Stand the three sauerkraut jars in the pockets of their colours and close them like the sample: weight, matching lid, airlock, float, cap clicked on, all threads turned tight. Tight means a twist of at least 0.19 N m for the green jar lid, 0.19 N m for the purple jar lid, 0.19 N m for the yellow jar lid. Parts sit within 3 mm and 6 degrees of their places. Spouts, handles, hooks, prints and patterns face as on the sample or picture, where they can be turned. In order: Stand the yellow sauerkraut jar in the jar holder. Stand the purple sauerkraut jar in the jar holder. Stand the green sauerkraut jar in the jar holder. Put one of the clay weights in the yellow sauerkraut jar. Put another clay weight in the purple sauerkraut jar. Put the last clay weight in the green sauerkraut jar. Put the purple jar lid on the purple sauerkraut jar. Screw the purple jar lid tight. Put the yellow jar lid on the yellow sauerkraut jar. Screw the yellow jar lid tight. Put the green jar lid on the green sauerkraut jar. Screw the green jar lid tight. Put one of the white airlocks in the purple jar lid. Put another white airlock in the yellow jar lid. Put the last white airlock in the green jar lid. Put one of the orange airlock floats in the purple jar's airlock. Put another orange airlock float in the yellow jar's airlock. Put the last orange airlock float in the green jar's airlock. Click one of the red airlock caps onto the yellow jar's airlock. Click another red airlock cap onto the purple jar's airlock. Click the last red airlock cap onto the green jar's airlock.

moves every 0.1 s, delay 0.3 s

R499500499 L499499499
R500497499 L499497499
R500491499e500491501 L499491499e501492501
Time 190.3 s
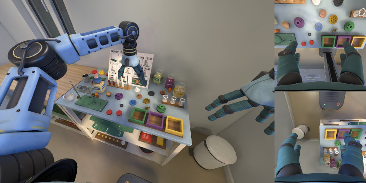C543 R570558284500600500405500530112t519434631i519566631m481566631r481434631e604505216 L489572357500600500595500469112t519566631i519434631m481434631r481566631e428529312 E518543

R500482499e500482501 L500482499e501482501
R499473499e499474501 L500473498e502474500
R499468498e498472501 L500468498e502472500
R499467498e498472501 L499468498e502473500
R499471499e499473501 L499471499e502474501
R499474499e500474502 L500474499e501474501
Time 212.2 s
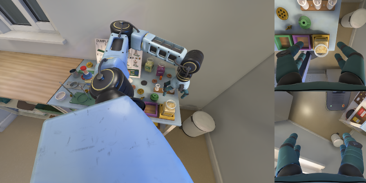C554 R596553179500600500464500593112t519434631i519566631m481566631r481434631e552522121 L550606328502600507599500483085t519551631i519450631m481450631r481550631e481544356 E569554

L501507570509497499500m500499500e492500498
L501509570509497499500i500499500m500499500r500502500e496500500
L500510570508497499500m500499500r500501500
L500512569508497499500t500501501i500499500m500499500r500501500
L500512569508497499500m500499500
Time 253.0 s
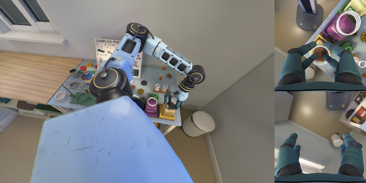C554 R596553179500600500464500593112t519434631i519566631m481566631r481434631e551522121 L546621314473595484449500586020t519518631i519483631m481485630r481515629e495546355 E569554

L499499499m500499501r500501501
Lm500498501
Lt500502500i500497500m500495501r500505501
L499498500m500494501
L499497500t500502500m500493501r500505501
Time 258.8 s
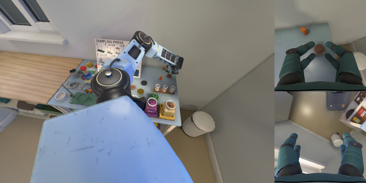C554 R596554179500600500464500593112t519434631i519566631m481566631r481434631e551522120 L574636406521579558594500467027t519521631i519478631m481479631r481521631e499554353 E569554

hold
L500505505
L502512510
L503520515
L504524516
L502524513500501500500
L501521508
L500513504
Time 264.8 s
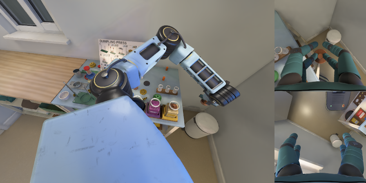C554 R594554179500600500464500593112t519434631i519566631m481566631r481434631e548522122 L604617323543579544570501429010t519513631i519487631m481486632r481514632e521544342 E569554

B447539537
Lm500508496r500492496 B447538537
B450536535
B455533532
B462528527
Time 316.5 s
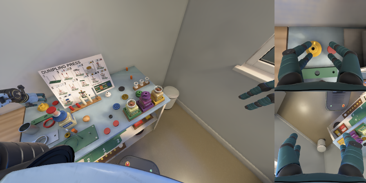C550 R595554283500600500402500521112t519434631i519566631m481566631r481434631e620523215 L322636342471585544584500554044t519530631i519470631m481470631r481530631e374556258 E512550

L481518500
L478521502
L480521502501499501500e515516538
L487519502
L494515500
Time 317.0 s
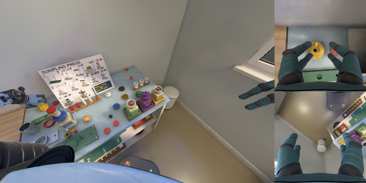C550 R595554283500600500402500521112t519434631i519566631m481566631r481434631e620523215 L317641342472586544584500554044t519530631i519470631m481470631r481530631e376556268 E512550

hold
hold
hold
hold
Lt500495500i500505500m500506500r500495500
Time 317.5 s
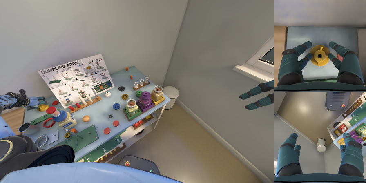C550 R595554283500600500402500521112t519434631i519566631m481566631r481434631e620523215 L313647342471585544584500555044t519530631i519470631m481470631r481530631e380561275 E512550

hold
Lt500494500i500505500m500506500r500495500
Lt500494500i500505500m500506500r500495500
Li500505500r500495500
Lt500496499i500506499m500506499r500494499
Lt500494497i500511496m500513495r500488496
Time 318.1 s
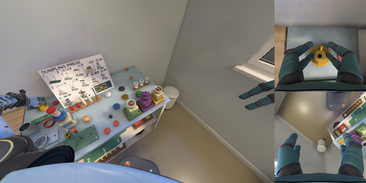C550 R595554283500600500402500521112t519434631i519566631m481566631r481434631e620523215 L313647342471585544584500555034t519525631i519475631m481475631r481526631e380561275 E512550

Lt500499500i500501500m500502499r500496500
Lt500501501i500498501m500502500
Lm500502500r500496500
Lm500504499
Lr500495499
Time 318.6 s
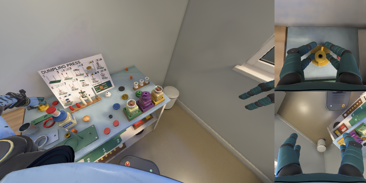C550 R595554283500600500402500521112t519434631i519566631m481566631r481434631e620523215 L313647342471585544584500555019t519518630i519483630m481478631r481523631e380561275 E512550

Lm500505499
L501495499m500505499r500495499
L501487499m500506499r500494499
L507478495499501499500r500494498
L518472489496502497500m500507498
L532469483494502495500r500494498e482481447
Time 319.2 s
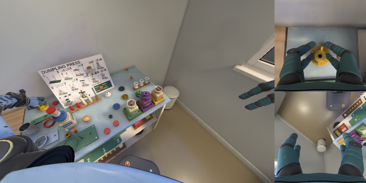C550 R595554283500600500402500521112t519434631i519566631m481566631r481434631e620523215 L313646342471585544584500555024t519520631i519480631m481477632r481522632e380561275 E512550

L544469478492502494500m500508498r500493498e485486442
L550468477491503495500e490488446
L554468477490503495500m500508498
L557469482489503495500m500509498r500492498
L560470486489503494500
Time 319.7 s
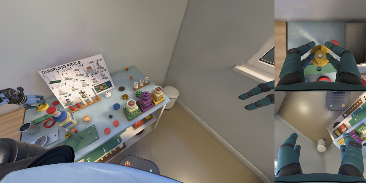C550 R595555283500600500402500521112t519434631i519566631m481566631r481434631e620524215 L327635336478590537585499552024t519520631i519480631m481478632r481522631e374554255 E512550

L561471492488504493500m500509497
L562472498488504493500r500491497
L562472505488504493500m500510497
L562473510488503493500
L562473515488503493500
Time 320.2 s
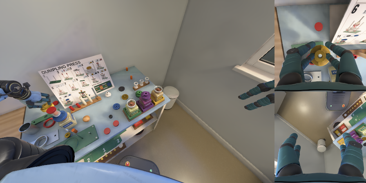C550 R595555283500600500402500521112t519434631i519566631m481566631r481434631e620523215 L348624331485595526587500549024t519520631i519480631m481478631r481522631e373550245 E512550

L561474519488503493500m500511497r500490497
L557476522489503494500
L552478523490503494500
L543482520492503495500r500489497
L533486516494502496500m500512497
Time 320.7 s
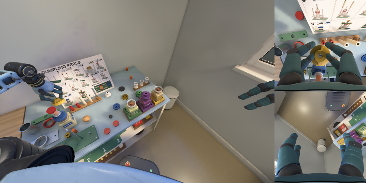C550 R595555283500600500402500521112t519434631i519566631m481566631r481434631e620523215 L375612337495599509589501545024t519520631i519480631m481478631r481522631e373550256 E512550

L521490510496501498500
Lm500512496
L504497501r500488497
Lm500513496
hold
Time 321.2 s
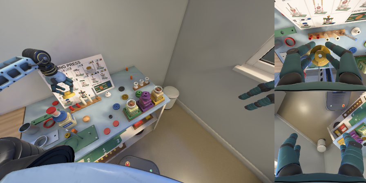C550 R595555283500600500402500521112t519434631i519566631m481566631r481434631e619524214 L388607343500600501591500542024t519520631i519480631m481478632r481522631e376551267 E512550

Lr500487497
Lr500487496
Lm500513496r500486496
B501498501
B502497502
Lm500514496 B502495503
Lr500485495 B503494503
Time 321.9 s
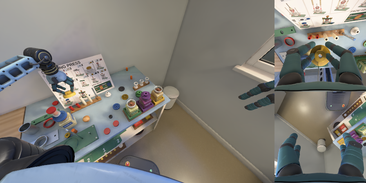C550 R595555283500600500402500521112t519434631i519566631m481566631r481434631e620524215 L388607344500600500591500542024t519520631i519480631m481479631r481522632e376551268 E512550

Lm500514495 B503493504
B504493505
Lr500485495 B504492505
Lm500515495 B505491505
Lr500484495 B505491505
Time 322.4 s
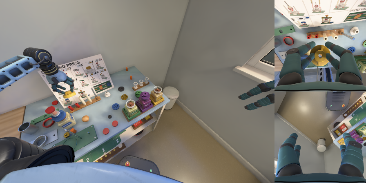C550 R595555283500600500402500521112t519434631i519566631m481566631r481434631e620524215 L388607344500600500591500542024t519520631i519480631m481479631r481522631e376551268 E512550

B505490506
B505490506
Lm500516495 B505490506
B504491505
Lr500483494 B504492505
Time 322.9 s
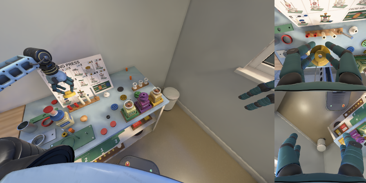C550 R595555283500600500402500521112t519434631i519566631m481566631r481434631e620524215 L388607344500600500591500542024t519520631i519480631m481479631r481522631e376551268 E512550

B504493505
Lm500516494 B504493505
L500500499m500517494r500483494 B503493504
B502495503
B502496502
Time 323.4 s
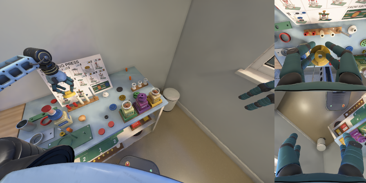C550 R595555283500600500402500521112t519434631i519566631m481566631r481434631e619524215 L388607344500600500591500542024t519520631i519480631m481478631r481521631e376551268 E512550

Lr500482494
Lm500518494
B500499501
B501498501
B502497502
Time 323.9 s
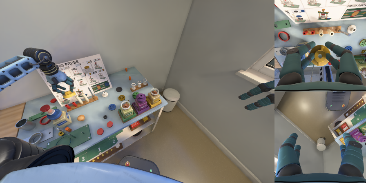C550 R595555283500600500402500521112t519434631i519566631m481566631r481434631e619524215 L388607344500600500591500542024t519520631i519480631m481479631r481521631e376551268 E512550

B502496502
Lm500519493r500481493 B503495503
B503493504
B504492505
B504492505
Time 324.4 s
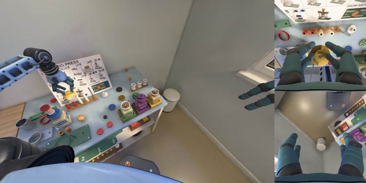C550 R595555283500600500402500521112t519434631i519566631m481566631r481434631e620524215 L388607344500600500591500542024t519520631i519480631m481479631r481521631e377551268 E512550

B505491505
Lm500520493 B505491506
Lr500480493 B505490506
B504491506
B504491505
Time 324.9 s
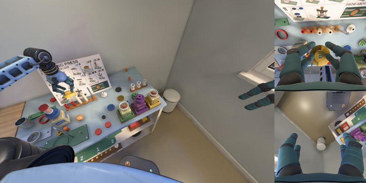C550 R595555283500600500402500521112t519434631i519566631m481566631r481434631e620524215 L388607344500600500591500542024t519520631i519480631m481479631r481521631e376551268 E512550

B504491505
Lm500521492 B505491505
B504492505
B503494504
Lr500479492 B503495503
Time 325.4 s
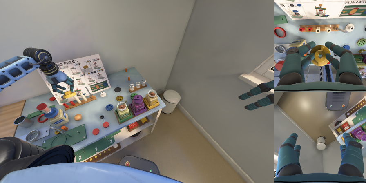C550 R595555283500600500402500521112t519434631i519566631m481566631r481434631e620524215 L388607344500600500591500542024t519520631i519480631m481479631r481521631e376551268 E512550

B502496502
B501497502
Lm500522492 B501498501
hold
B501499501
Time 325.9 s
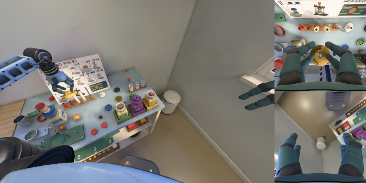C550 R595555283500600500402500521112t519434631i519566631m481566631r481434631e620524215 L388607344500600500591500542024t519520631i519480631m481479631r481521631e376551268 E512550

Lm500522491 B501498502
Lr500478492 B502496503
B502494503
B503493503
Lm500523491 B504492504
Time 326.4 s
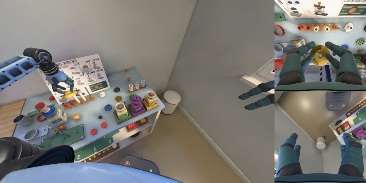C550 R595555283500600500402500521112t519434631i519566631m481566631r481434631e620524215 L388607344500600500591500542024t519520631i519480631m481479631r481521631e377551268 E512550

B505492505
B505491506
B504491506
Lr500477491 B504491506
B505491505
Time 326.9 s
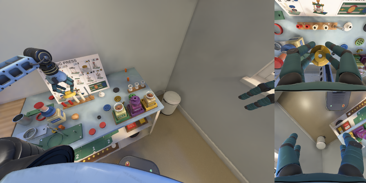C550 R595555283500600500402500521112t519434631i519566631m481566631r481434631e619524215 L388607344500600500591500542024t519520631i519480631m481479631r481521631e376551268 E512550

B505491505
Lm500524491 B504491505
B504491505
Lm500524490 B504492505
B504494504
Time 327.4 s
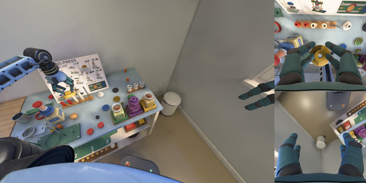C550 R595555283500600500402500521112t519434631i519566631m481566631r481434631e620524215 L388607344500600500591500542024t519520631i519480631m481479631r481521631e377551268 E512550

Lr500476491 B503495503
B502496502
hold
B500499501
Lm500525490 B500499501
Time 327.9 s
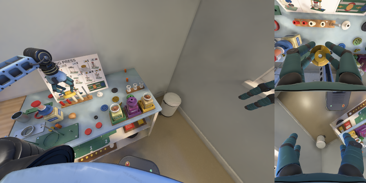C550 R595555283500600500402500521112t519434631i519566631m481566631r481434631e620524215 L388607344500600500591500542024t519520631i519480631m481479631r481521631e376551268 E512550

Lr500476490 B501498501
B502497501
Lr500475490 B502496502
B503495504
Lm500525489 B503493504
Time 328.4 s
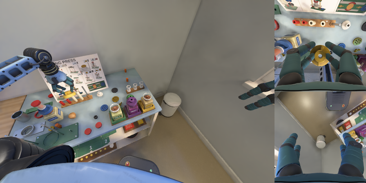C550 R595555283500600500402500521112t519434631i519566631m481566631r481434631e620524215 L388607344500600500591500542024t519520631i519480631m481479631r481521631e376551268 E512550

B504492505
B504492505
B505491505
B505491505
Lm500526489 B505490506
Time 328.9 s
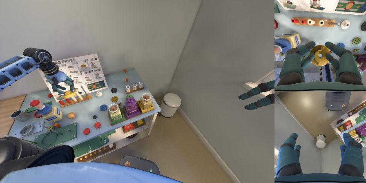C550 R595555283500600500402500521112t519434631i519566631m481566631r481434631e620524215 L388607344500600500591500542024t519520631i519480631m481479631r481521631e376551268 E512550

Lr500474490 B504491506
Lr500474489 B504491506
B505491505
B505491505
B504492505
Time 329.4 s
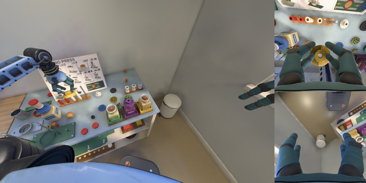C550 R595555283500600500402500521112t519434631i519566631m481566631r481434631e620524214 L388607344500600500591500542024t519520631i519480631m481479631r481521631e376551268 E512550

B503493504
B503494503
Lr500473489 B502495503
B502497503
Lm500527488 B501498501
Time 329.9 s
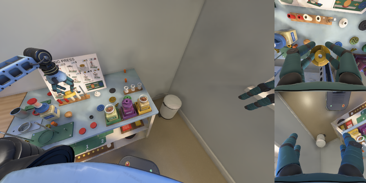C550 R595555283500600500402500521112t519434631i519566631m481566631r481434631e619524214 L388607344500600500591500542024t519520631i519480631m481479631r481521631e376551268 E512550

hold
B500499500
B501498502
Lr500473488 B502496503
B503495503
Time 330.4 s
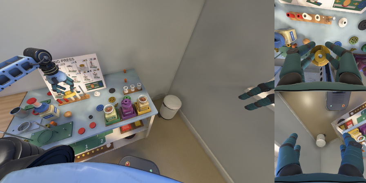C550 R595555283500600500402500521112t519434631i519566631m481566631r481434631e620524214 L388607344500600500591500542024t519520631i519480631m481479631r481521631e376551268 E512550

B503494503
B503493504
Lr500472488 B504492505
Lm500528488 B505491505
B505491505
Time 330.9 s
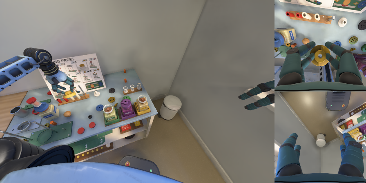C550 R595555283500600500402500521112t519434631i519566631m481566631r481434631e620524215 L388607344500600500591500542024t519520631i519480631m481479631r481521631e377551268 E512550

B504491506
B504491506
B505490506
Lm500528487 B505491505
B504492505
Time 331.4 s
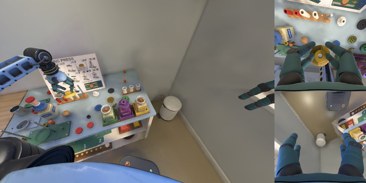C550 R595555283500600500402500521112t519434631i519566631m481566631r481434631e620524215 L388607344500600500591500542024t519520631i519480631m481479631r481521631e376551268 E512550

Lr500472487 B504493504
B504493504
B503494503
Lm500529487r500471487 B502495503
hold
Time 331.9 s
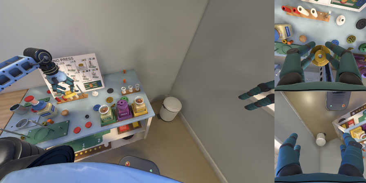C550 R595555283500600500402500521112t519434631i519566631m481566631r481434631e620524215 L388607344500600500591500542024t519520631i519480631m481479631r481521631e376551268 E512550

hold
B500499501
B501498501
B502497502
B502496502
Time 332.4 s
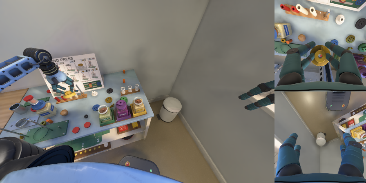C550 R595555283500600500402500521112t519434631i519566631m481566631r481434631e619524215 L388607344500600500591500542024t519520631i519480631m481479631r481521631e376551268 E512550

B502495503
B503494504
Lm500530486 B504493504
B504492505
B504491505
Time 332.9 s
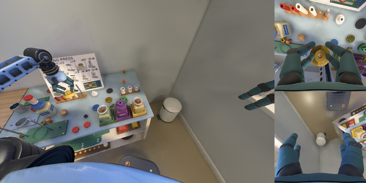C550 R595555283500600500402500521112t519434631i519566631m481566631r481434631e620524215 L388607344500600500591500542024t519520631i519480631m481479631r481521631e376551268 E512550

Lr500470486 B505491506
B505490506
B505490506
B505491505
B505491505
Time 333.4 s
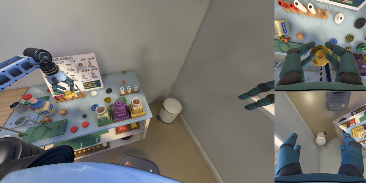C550 R595555283500600500402500521112t519434631i519566631m481566631r481434631e620524215 L388607344500600500591500542024t519520631i519480631m481479631r481521631e376551268 E512550

B504491505
B504492505
B504493504
Lm500531486 B503494504
B502495503
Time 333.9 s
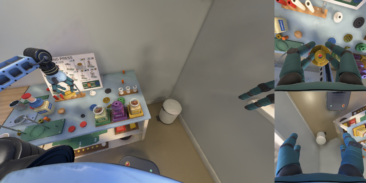C550 R595555283500600500402500521112t519434631i519566631m481566631r481434631e620524215 L388607344500600500591500542024t519520631i519480631m481479631r481521631e376551268 E512550

Lm500531485 B502496502
B501498501
Lr500469486 B501499501
hold
B501498501
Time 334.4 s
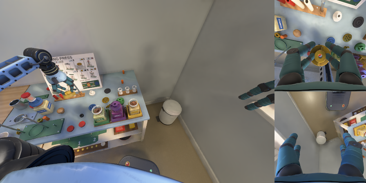C550 R595555283500600500402500521112t519434631i519566631m481566631r481434631e620524215 L388607344500600500591500542024t519520631i519480631m481479631r481521631e376551268 E512550

B501497502
B502496503
Lr500469485 B503495503
B503493504
B504492504
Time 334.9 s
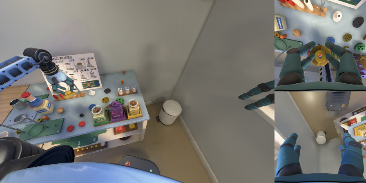C550 R595555283500600500402500521112t519434631i519566631m481566631r481434631e620524215 L388607344500600500591500542024t519520631i519480631m481479631r481521631e377551268 E512550

Lm500532485 B504492505
B505491505
B504491506
B505490506
B505491506
